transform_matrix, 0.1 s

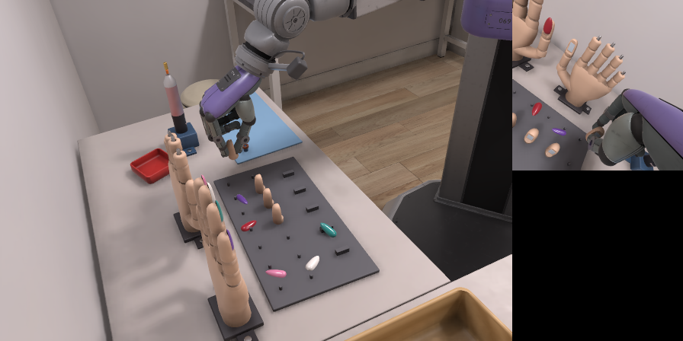R 649 -360 888, 0 1 -100, 78 -63 0, 0, tips 15 40 121, 16 62 122, 6 34 81, -8 29 71, -17 31 62. Base. Camera 1126 35 1312, -64 -47 -61, -52 85 -11
matrix: 0.630 0.776 0.002 0.649 0.776 -0.630 0.005 -0.360 0.005 -0.002 -1.000 0.888; gripper: 0.000; thumb: 0.015 0.040 0.121; index: 0.016 0.062 0.122; middle: 0.006 0.034 0.081; ring: -0.008 0.029 0.071; little: -0.017 0.031 0.062
base: 0.000 0.000 0.000

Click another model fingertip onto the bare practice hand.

matrix: 0.603 0.798 0.001 0.678 0.798 -0.603 0.005 -0.375 0.005 -0.002 -1.000 0.932; thumb: 0.016 0.053 0.115; index: 0.018 0.048 0.118; middle: 0.006 0.033 0.077; ring: -0.008 0.028 0.067; little: -0.017 0.030 0.059
